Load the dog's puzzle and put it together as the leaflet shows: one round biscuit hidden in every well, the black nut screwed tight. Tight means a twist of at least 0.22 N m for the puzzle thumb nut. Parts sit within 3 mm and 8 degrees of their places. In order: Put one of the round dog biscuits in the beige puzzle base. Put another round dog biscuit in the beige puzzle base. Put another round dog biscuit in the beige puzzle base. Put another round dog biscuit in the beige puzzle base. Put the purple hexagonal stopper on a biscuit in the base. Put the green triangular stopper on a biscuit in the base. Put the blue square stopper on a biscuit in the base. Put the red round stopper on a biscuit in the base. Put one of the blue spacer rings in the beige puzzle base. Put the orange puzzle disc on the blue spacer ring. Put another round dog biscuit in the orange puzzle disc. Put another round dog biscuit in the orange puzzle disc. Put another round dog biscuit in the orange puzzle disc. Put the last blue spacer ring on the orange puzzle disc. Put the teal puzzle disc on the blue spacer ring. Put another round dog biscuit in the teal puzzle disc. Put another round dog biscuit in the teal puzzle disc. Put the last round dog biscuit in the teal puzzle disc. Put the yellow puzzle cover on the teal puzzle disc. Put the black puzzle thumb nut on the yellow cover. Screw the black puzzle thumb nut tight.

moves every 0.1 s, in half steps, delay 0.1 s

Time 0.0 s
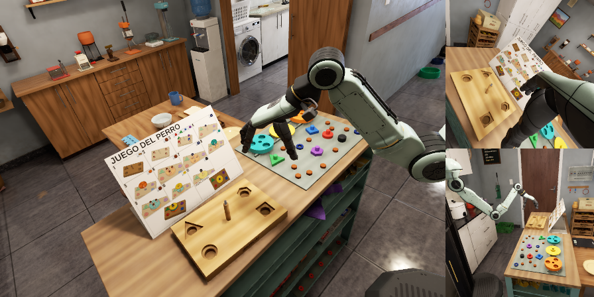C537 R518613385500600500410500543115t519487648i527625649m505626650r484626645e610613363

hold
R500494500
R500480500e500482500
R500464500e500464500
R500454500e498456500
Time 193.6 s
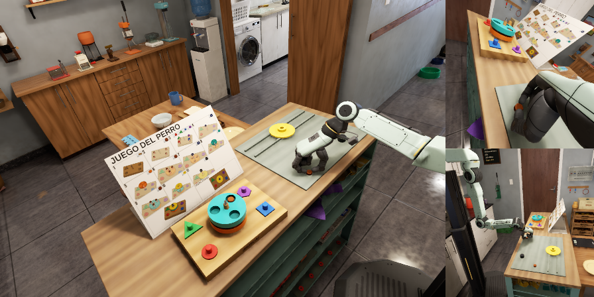C537 R560672422499599488400500509006t522537628i524572631m508553583r487549573e643622362

R457458475502508500500
R437458464502512500500
R421458454502514500500
R415460448502516500500
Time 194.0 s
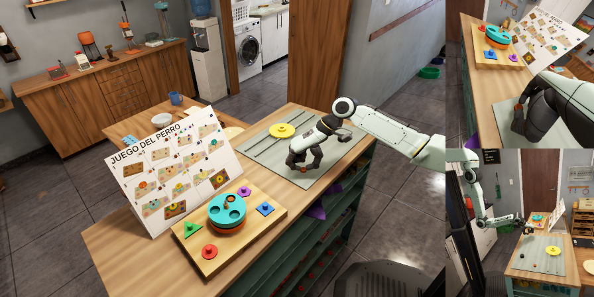C537 R551664417499599489401500515006t522537628i524572631m508553583r487549573e642622364

R415464448502516502500
R413464449502516502500
R415464448502516502500
R415464448502516502500
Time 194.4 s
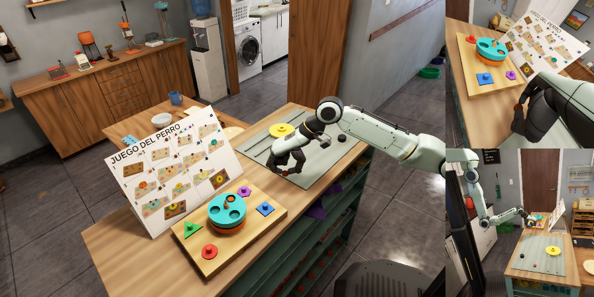C537 R532656406498600492404501527006t522537628i524572631m508553583r487549573e636622367

R413466449502516500500
R413466449502516500500
R415466448502516500500
R415468448504516499500
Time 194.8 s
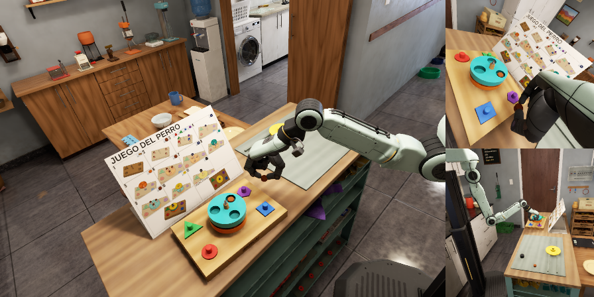C537 R515649396498600494407501538006t522537628i524572631m508553583r487549573e622620370

R413470447504516499500
R411474447502516500500
R411482447502516500500i500497499
R413496449502514500500
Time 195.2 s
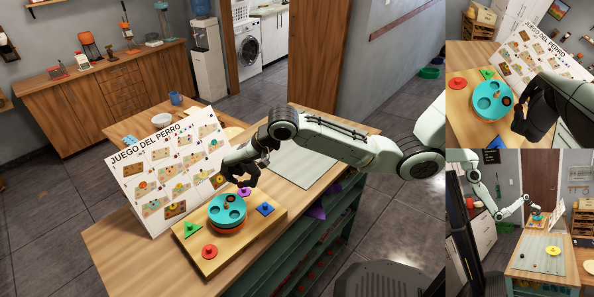C537 R493642384498600496414501551006t522537628i524572631m508553583r487549573e603615367

R419510452502514500500
R441526465502512500500
R463538479502506502500
R485536490
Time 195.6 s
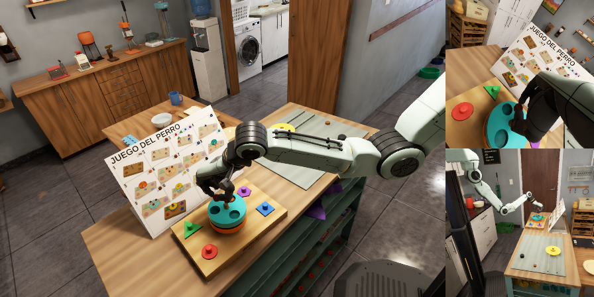C537 R476644374500600498420501560006t522537628i524572631m508553583r487549573e587607363

R498524498500500502500
hold
R500504502
hold
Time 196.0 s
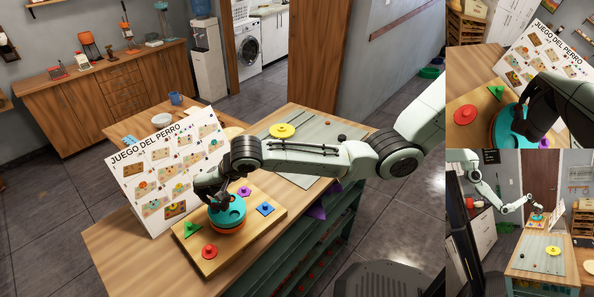C537 R474649372499600499420500560006t522537628i524572631m508553583r487549573e586606362

hold
R500506500
R500514500
R500520500
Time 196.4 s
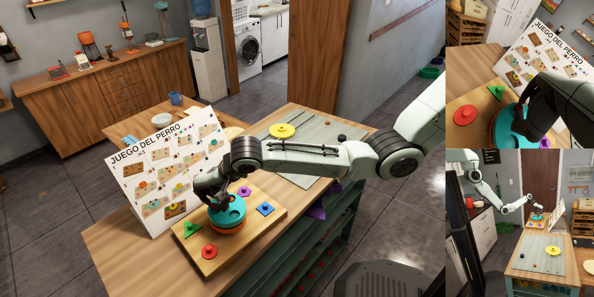C537 R474650372499600499420500560006t522537628i524572631m508553583r487549573e586606362

R500522500
R500518500
R500512500
hold
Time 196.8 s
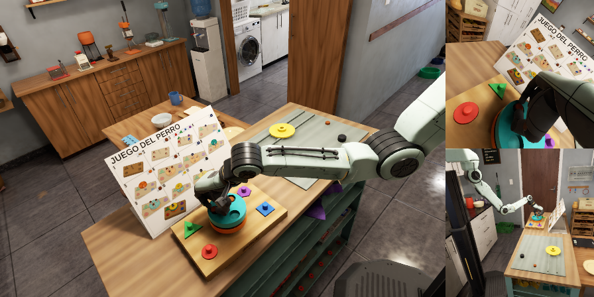C537 R474654372499600499420500560006t522537628i524572631m508553583r487549573e587606362

R502502500
Rt500501500i500499500
Rt500499500i500501500
hold
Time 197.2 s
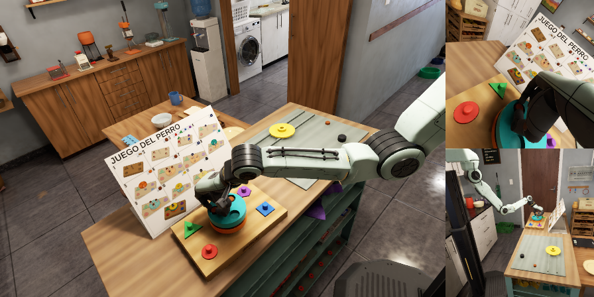C537 R474655372499600499420500560006t522537629i524572631m508553583r487549573e587607362

Rt500498500i500502500
hold
Rt500497500i499504500
Rt500496500i499508500m500500502r500500502
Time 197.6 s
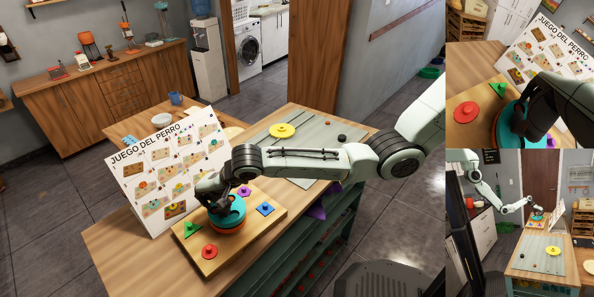C537 R474655372499600499420500560009t522535629i524573631m508553583r487549573e587607362

Rt500498500i499508500m500500504r500499504
Ri499506500m500500505r500499505
Rt500501500m500500504
Rr500500502
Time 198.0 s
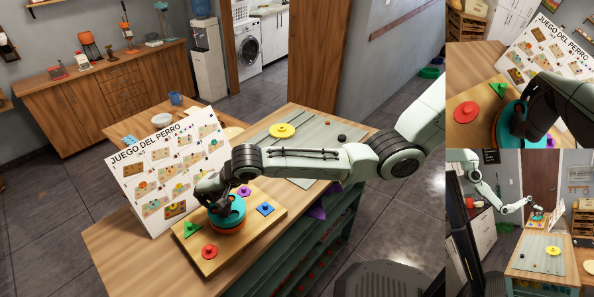C537 R474655372499600499420500560016t522532628i523581630m508553587r487548577e587607362

hold
Ri500499500m500500501r500500501
hold
R500498502
R500484502i500499500
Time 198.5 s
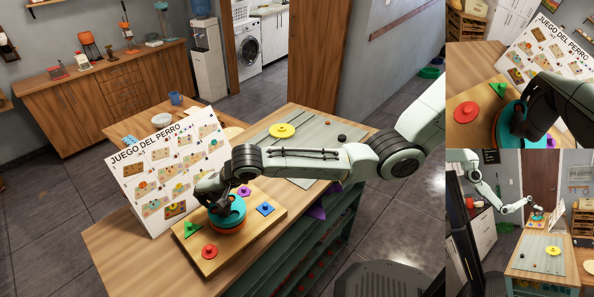C537 R474655372499600499420500560015t522533628i523582630m508552589r487548579e587607362

R504468503500502500500t500498500i500501500
R514448514i500501500
R528438529500502500500i500500501
R551440552498506500500i500499500
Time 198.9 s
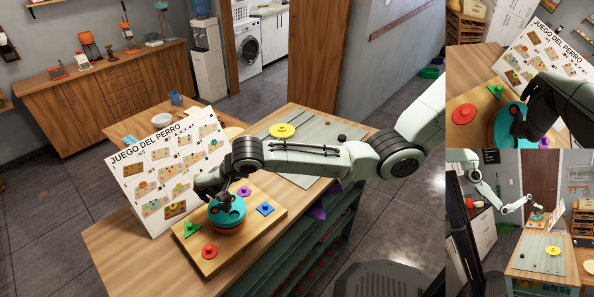C537 R475650373499600499421500561016t522532628i523582630m508552589r487548580e588607362

R572454571498508500500
R585474584498508500500
R588492588498510498500
R588506588498510498500
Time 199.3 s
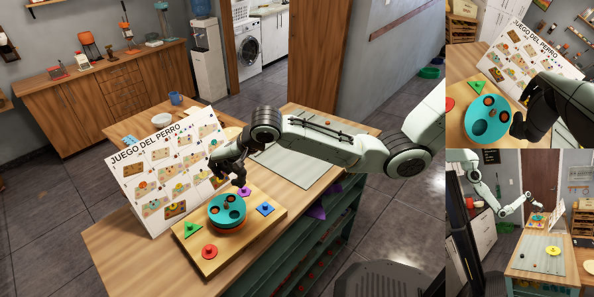C537 R487638385497600498423499564017t522531628i523581631m508552589r487548580e597612367

R586512588500510500500
R588518588500508500500
R588520588500508500500
R588522586498510500500
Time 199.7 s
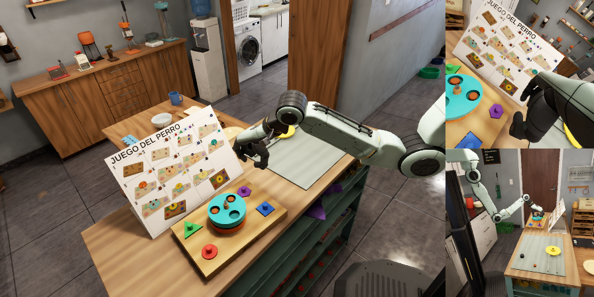C537 R506639404496600497428500570017t522531628i523581630m508552589r487548580e612618371

R586522586498510500500
R586522586500510500500
R586522586500510500500
R585520584500510500500
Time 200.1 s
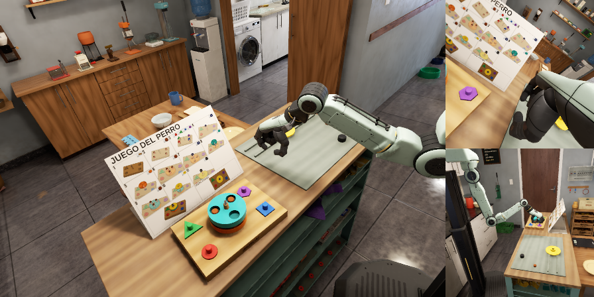C537 R525644423495600495433500574017t522531628i523581630m508552589r487548580e625621372

R586520586500510500500
R586520586500510500500
R588520586500510500500
R587522584502510500500
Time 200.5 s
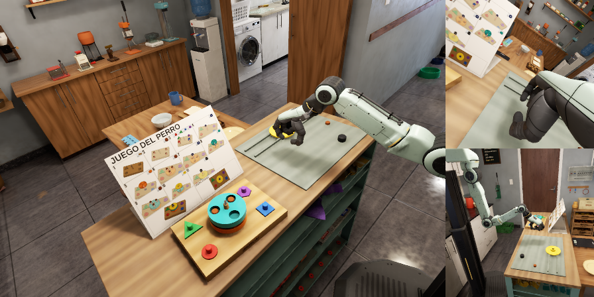C537 R544648442494600495438500579017t522531628i523581630m508552589r487548580e633622372

R586522586502510500500
R586520586500510500500
R586520586500510502500
R586520586500510500500
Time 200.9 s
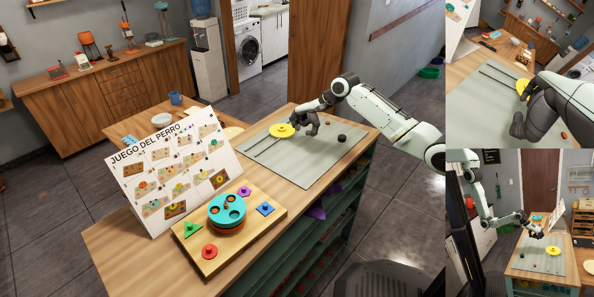C537 R564653460492600495444500583017t522531628i523581630m508552589r487548580e635622374

R586520586500510500500
R586520586500508500500
R585520584502510500500
R583520582502510500500
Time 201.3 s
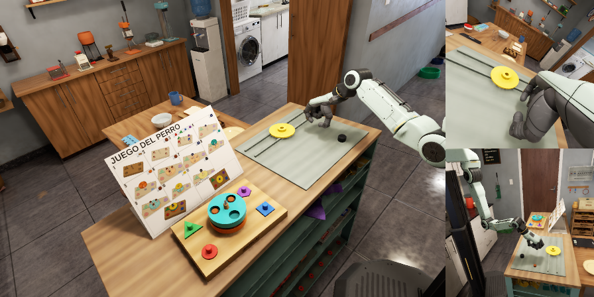C537 R583658479490599494450501587017t522531628i523581630m508552589r487548580e636621381

R579520579500508500500
R565518566500508500500
R551516550502506500500
R532516530502504500500
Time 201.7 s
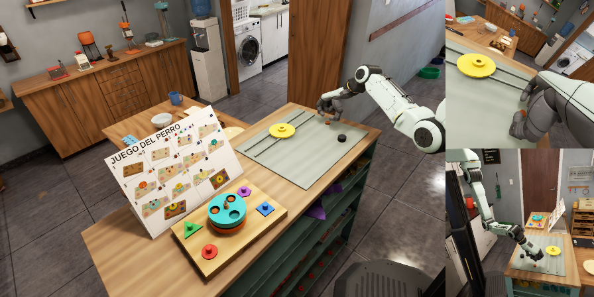C537 R602663498489599494456501590017t522531628i523581630m508552589r487548580e638618392

R516512516
R505506507
hold
R500502498
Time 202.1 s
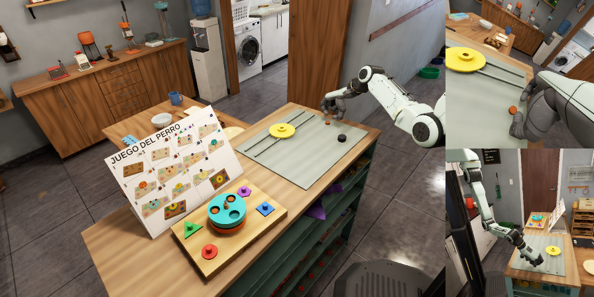C537 R607665503488599495458500591017t522531628i523581630m508552589r487548580e639617395

hold
hold
hold
R492508503t500503500i500497500
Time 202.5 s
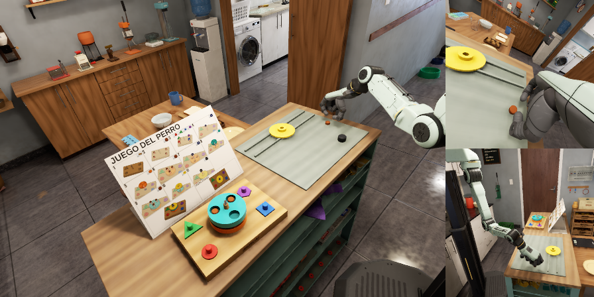C537 R607666503489599495458500591017t522531628i523581630m508552589r487548580e639618395

R487520508t500502499i500498499m500500499r500500499
R491528505t500501500i500499500m499500500r500500501
R496532501t500503500i500498500r500500501
R500526500t500503501i500496501m500500501
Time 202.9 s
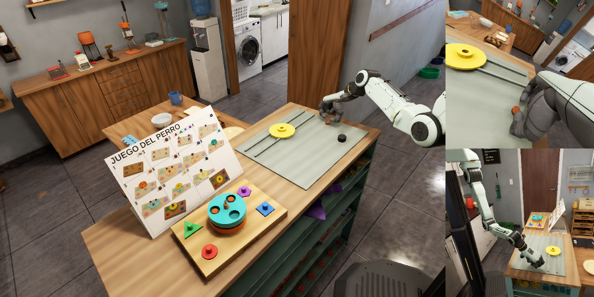C537 R605670504489599495458500591014t522533628i523579630m508552589r487548580e638617396

R500516500t500504500i500495500
R500506500t500503500i500495500
Ri501495500
Rt500502500i501495500
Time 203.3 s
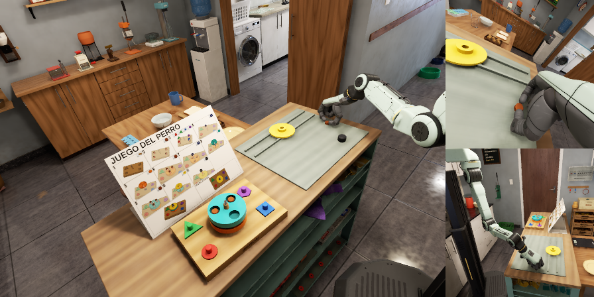C537 R605673504489599495458500591007t522537629i524574631m508552590r487548580e638617396

Rt500498499i500499499r500500499
Rt500500499i500499499m500500497r500500497
Rm500499496r500500496
Rt500502500i500498500m500500496r500500496
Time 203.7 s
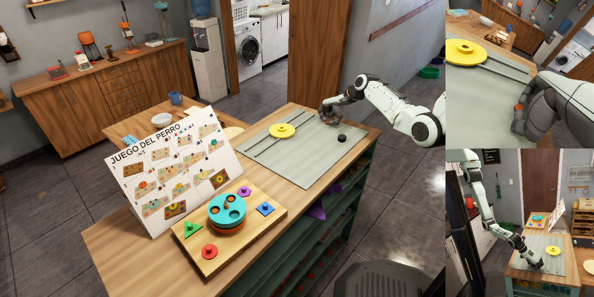C537 R605673504489599495458500591007t522536628i524572630m508552589r487548579e638617396

Rm500500497r500500497
Ri500497499m500500497r500501497
Rt501502499m500500498
R500500498
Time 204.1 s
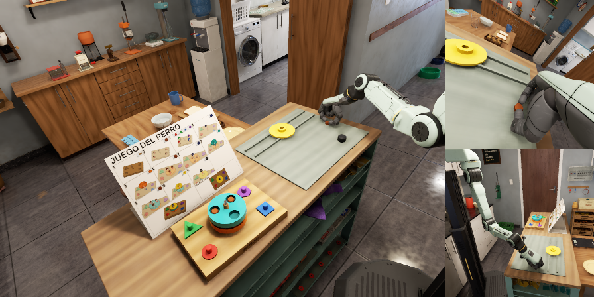C537 R605673504489599495458500591006t522537629i524571631m508552584r487549574e638617396

R498488496
R491474489500502500500
R474466471500504500500
R457468447500506500500
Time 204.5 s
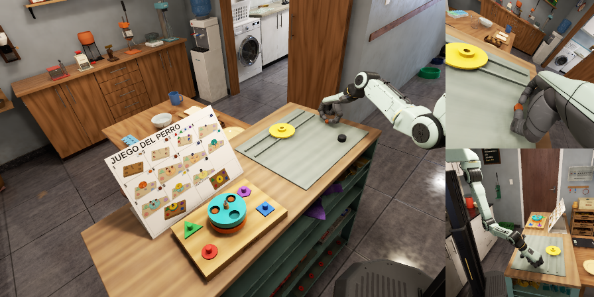C537 R604671503489599495458500591006t523537629i524571631m508552583r487549573e638618395

R440474427500508500500
R428480412500510500500
R421484405498510500500
R421486405498510500500
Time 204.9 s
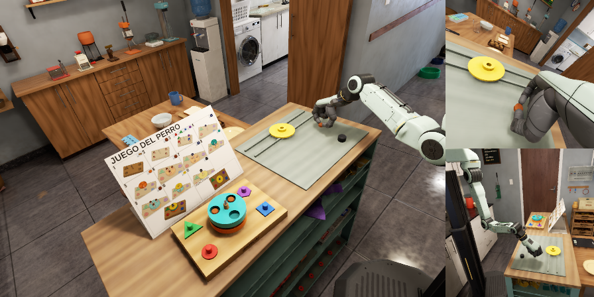C537 R590664485489599496465500594006t523537629i524571631m508552583r487549573e637621382

R422488407500510500500
R422488407498508500500
R424488407498508502500
R426488411498510502500
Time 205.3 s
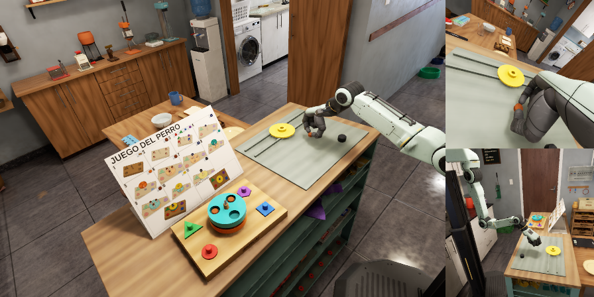C537 R572661465489599497472500596006t523537629i524571631m508552583r487549573e638622370

R426490411498510500500
R426488411498508500500
R426488411498508500500
R424488413498508500500
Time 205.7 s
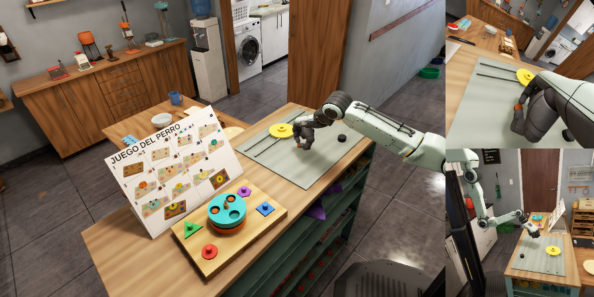C537 R558659447488599498479499598006t523537629i524571631m508552583r487549573e640622366

R422488411498508500500
R422488407496510501500
R421488405496510501500
R421488405498508500500
